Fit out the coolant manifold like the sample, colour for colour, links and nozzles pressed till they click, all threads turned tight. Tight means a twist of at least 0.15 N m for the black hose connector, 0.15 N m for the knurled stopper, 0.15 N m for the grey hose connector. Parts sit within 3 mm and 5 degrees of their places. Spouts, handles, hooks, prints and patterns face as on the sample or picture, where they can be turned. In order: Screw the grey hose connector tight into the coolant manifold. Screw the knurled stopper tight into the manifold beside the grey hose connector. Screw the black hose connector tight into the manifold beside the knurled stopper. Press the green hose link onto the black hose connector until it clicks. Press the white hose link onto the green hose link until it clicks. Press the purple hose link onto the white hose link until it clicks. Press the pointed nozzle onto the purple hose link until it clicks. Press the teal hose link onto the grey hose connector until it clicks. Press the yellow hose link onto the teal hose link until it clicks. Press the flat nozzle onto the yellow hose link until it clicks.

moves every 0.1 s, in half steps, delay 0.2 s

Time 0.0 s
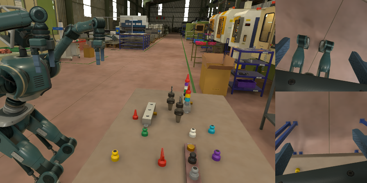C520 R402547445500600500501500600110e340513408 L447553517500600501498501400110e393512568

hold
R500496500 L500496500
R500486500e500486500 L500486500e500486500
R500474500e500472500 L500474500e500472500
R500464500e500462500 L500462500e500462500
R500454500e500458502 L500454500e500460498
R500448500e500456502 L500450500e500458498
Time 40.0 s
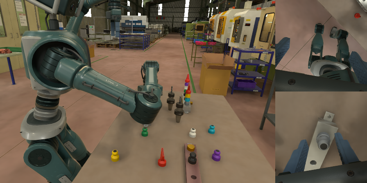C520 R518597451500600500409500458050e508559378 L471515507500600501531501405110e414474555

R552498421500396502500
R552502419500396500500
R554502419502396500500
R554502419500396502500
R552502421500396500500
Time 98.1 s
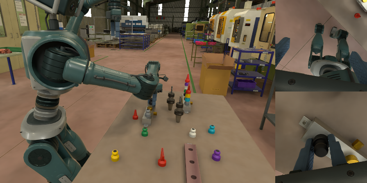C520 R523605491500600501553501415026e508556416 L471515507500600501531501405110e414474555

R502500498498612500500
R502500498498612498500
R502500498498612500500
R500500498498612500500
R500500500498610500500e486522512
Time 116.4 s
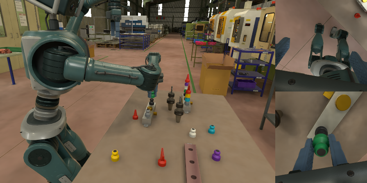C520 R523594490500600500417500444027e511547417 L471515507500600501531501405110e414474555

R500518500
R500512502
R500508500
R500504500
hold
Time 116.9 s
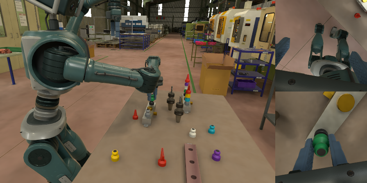C520 R523599491500600500417500444027e510550417 L471515507500600501531501405110e414474555

hold
R502506500
R502510500
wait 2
R502506500
R500502500
R500500500
R500498500
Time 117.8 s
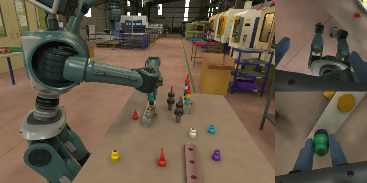C520 R523599491500600500417500444027e510550417 L471515507500600501531501405110e414474555

hold
hold
hold
R498502502
R498502504
hold
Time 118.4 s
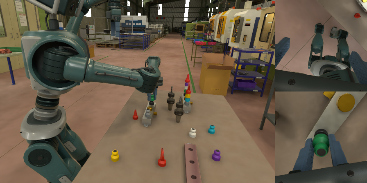C520 R523599491500600500417500444027e510550417 L471515507500600501531501405110e414474555

hold
R500500500
hold
R502500498
R502504498
R502514500
R502526502
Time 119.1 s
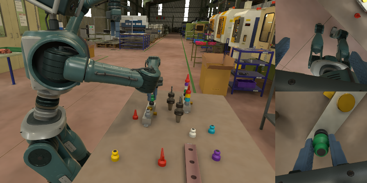C520 R523599491500600500417500444027e510550417 L471515507500600501531501405110e414474555

R504536502
R506546502
R506548500500500500500
hold
hold
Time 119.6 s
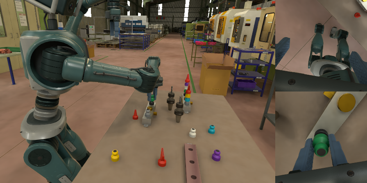C520 R523599491500600500417500444027e510550417 L470514506501600501531501405110e414474555

hold
R504526500
R502508500
R500502500
R500498500
hold
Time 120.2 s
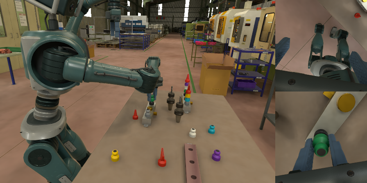C520 R523599491499600500417499444027e510550417 L471515507500600501531501405110e414474555

hold
hold
R500500500500500500522
R500498500
R500480498
R500460494
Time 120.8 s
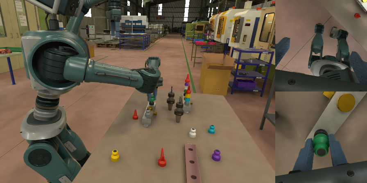C520 R523599491499600500417499444029e510550417 L471515507500600501531501405110e414474555

R499456474
R495464448
R492482420
R491498400
R489510390
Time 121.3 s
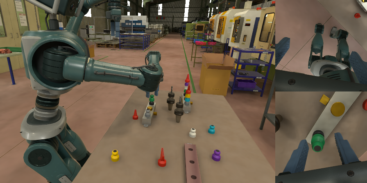C520 R522591485500600500417500444049e512547411 L471515507500600501531501405110e414474555

R489514388
R497516392500500502500
R507516396
R525516411
R544514423
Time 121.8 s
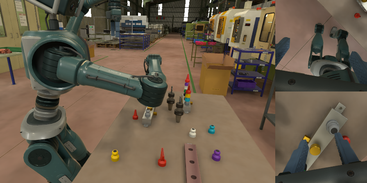C520 R520592456500600500417501444049e512549382 L471515507500600501531501405110e414474555

R566514438
R583516448
R595516455
R603514459
R605514463
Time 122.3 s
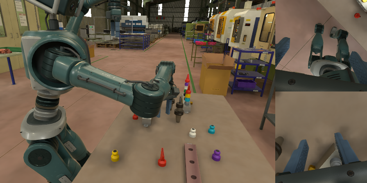C520 R534596437500600500417500444049e508549366 L471515507500600501531501405110e414474555

R603514463
R583510470
R559506480
R530504491
R510502498498500498500
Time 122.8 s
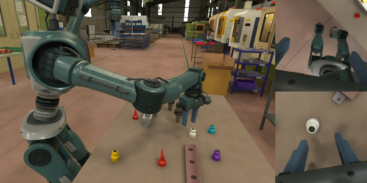C520 R561600426499600501417499444049e510548371 L471515507500600501531501405110e414474555

hold
hold
hold
hold
R500516502
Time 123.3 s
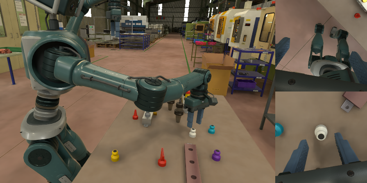C520 R565600425500600500417500444049e510547373 L471515507500600501531501405110e414474555

R500536502
R498552502
R498554500
R500544500
R500532500500500498460
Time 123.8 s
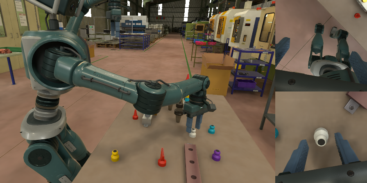C520 R564609426500600500417499444049e510550374 L471515507500600501531501405110e414474555

R500516500500500500460
R500502500500500500460
R500498500500500500460
hold
hold
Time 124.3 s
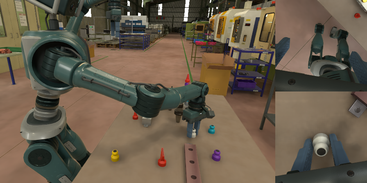C520 R564614426500600500417500444028e510553374 L471515507500600501531501405110e414474555

hold
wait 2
R500478500
R500452502
R496432504
R488424508
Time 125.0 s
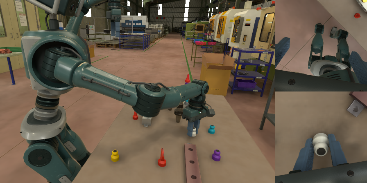C520 R564611426500600500417500444027e510552374 L471515507500600501531501405110e414474555

R473426519
R457434533
R441450544
R427462552
R418470560502500502500
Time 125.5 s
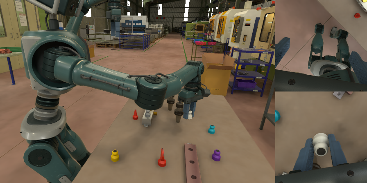C520 R557592431501600500417500444027e511546372 L471515507500600501531501405110e414474555

R418472568
R426474576
R436476584
R449476593e516476570
R461476597500500500500e516460582
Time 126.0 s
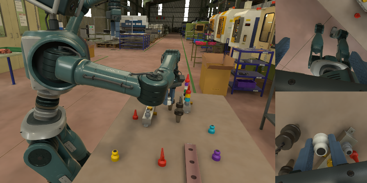C520 R536584449500600500417500444027e512545377 L471515507500600501531501405110e414474555

R473474603
R479478607
R479484605
R477494599
R480508577
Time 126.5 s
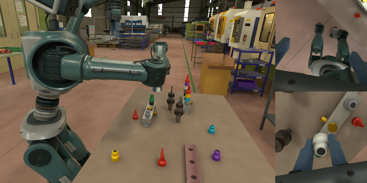C520 R527578476499600500417499444027e515538400 L471515507500600501531501405110e414474555

R483518548
R489514522
R498506506
hold
hold
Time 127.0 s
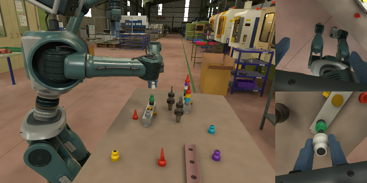C520 R523580491500600500417500444027e512537417 L471515507500600501531501405110e414474555

R500510500
R498522500
R498534498
R500538498500500498500
R500536500
R500532500
